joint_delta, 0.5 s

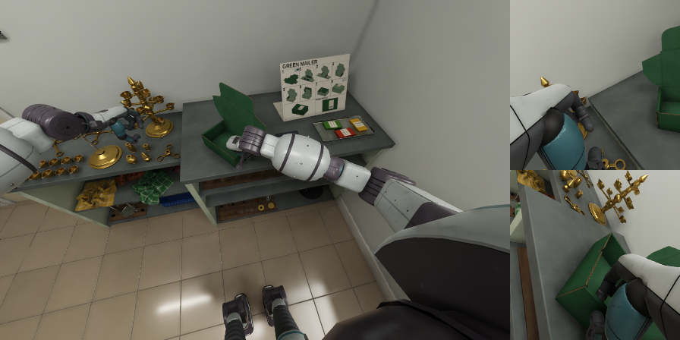R joints 51 36 -57 110 19 -71 18, 666 -85 52, 20 -28 -94, 80 60 -1, 0, tips 23 43 133, 28 68 136, 8 56 78. L joints 75 65 -70 99 71 -36 27, 759 314 198, 11 -29 -95, -96 22 -18, 16, tips 24 -33 133, 26 -83 135, 9 -55 93. Torso joints 530. Base. Camera 145 -17 694, 54 -13 -83, -24 -97 0

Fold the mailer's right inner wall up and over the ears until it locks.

R540545473473660631304500t505515493i502485491m500500500 L500500500500500500500499t499501500i500500500m500500500 B500500500
